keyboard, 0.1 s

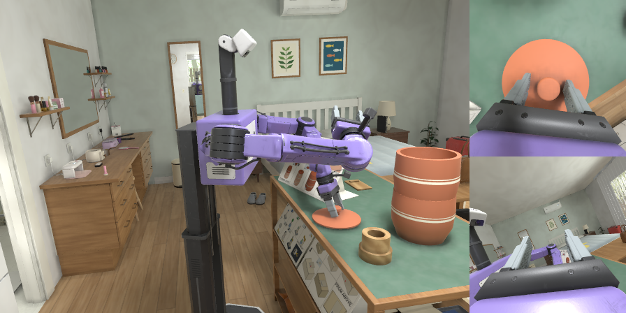R 344 135 992, 19 -40 90, 96 25 -9, 66. L 387 558 1200, 30 93 -21, -58 0 -82, 66. Base. Camera 601, -1 25 97, 100 6 0

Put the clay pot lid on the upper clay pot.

-
